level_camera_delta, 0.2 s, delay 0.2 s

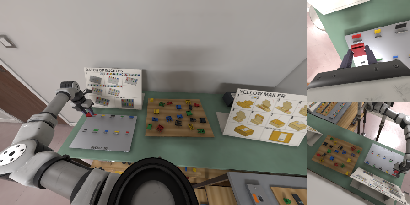R -442 562 427, -1 100 -1, 100 1 -6, 37. Base. Camera 628, 0 73 69, 100 0 0

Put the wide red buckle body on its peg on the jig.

R500522500500501500463 B500500500
